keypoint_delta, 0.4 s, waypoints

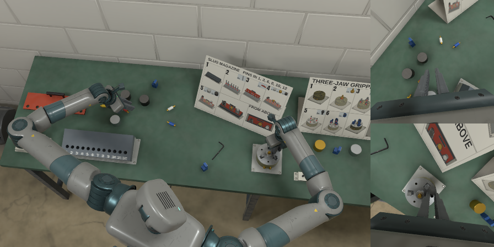R 327 1757 664, 1 100 0, 92 -1 39, 15. L -354 1725 890, 36 91 22, 53 0 -85, 19. Base. Camera 1846, -5 91 42, 100 5 0

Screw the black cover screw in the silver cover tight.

R500500500526500479474500520 L500500500500500500500500500 B500500500
